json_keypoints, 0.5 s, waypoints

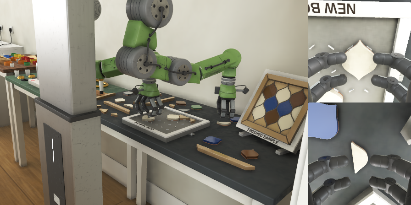R 505 -235 38, 0 0 -100, -70 -72 0, 28, tips 18 -22 131, 18 22 131, -18 22 131, -18 -22 131. L 256 -12 36, 0 0 -100, -1 100 0, 35, tips 19 25 131, 18 -25 131, -18 -26 131, -18 26 131. Base. Camera -559 -920 463, 65 70 -29, 74 -68 3
{"right": {"points": [505.2, -235.5, 157.5, 522.1, -218.2, 37.6, 488.8, -252.4, 37.4], "thumb": [18.5, -21.9, 130.8], "index": [18.4, 21.8, 130.9], "middle": [-18.4, 21.6, 130.9], "ring": [-18.4, -22.0, 131.3]}, "left": {"points": [255.9, -12.0, 156.0, 255.6, 14.9, 35.9, 256.1, -39.7, 36.1], "thumb": [18.7, 25.2, 130.8], "index": [18.4, -25.5, 130.7], "middle": [-18.4, -26.2, 130.6], "ring": [-18.4, 25.7, 130.5]}, "base": [0.0, 0.0, 0.000]}

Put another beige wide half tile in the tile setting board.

{"right": {"points": [505.1, -235.5, 157.5, 522.0, -218.3, 37.6, 488.9, -252.3, 37.4], "thumb": [18.5, -22.3, 130.8], "index": [18.4, 21.7, 130.7], "middle": [-18.4, 21.7, 130.8], "ring": [-18.4, -22.1, 131.2]}, "left": {"points": [305.8, 33.1, 179.7, 309.6, 56.9, 59.8, 302.7, 10.5, 59.6], "thumb": [18.7, 23.6, 130.7], "index": [18.4, -19.3, 129.6], "middle": [-18.4, -19.3, 129.6], "ring": [-18.4, 19.4, 129.5]}, "base": [-0.2, 0.0, 0.000]}
